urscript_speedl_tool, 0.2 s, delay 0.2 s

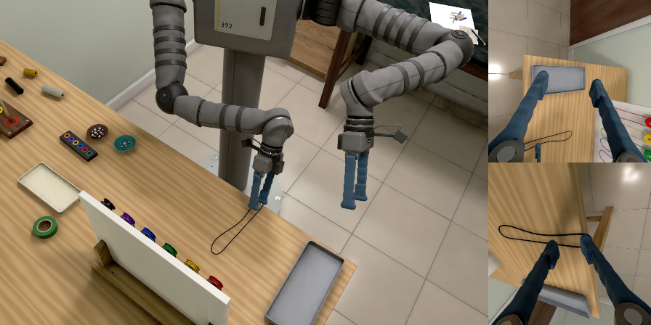R 124 1066 661, -12 88 -45, 58 43 69, 36. L 327 823 530, 4 74 -67, -59 -52 -62, 70. Camera 1093, 6 80 60, 100 -8 0

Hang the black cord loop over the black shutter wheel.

speedl(in_tool([0.013, 0.060, 0.009, 0.00, 0.00, 0.00]), a=5) # right
rq_move(181) # right
speedl(in_tool([0.000, 0.000, 0.000, 0.00, 0.00, 0.00]), a=5) # left
rq_move(112) # left
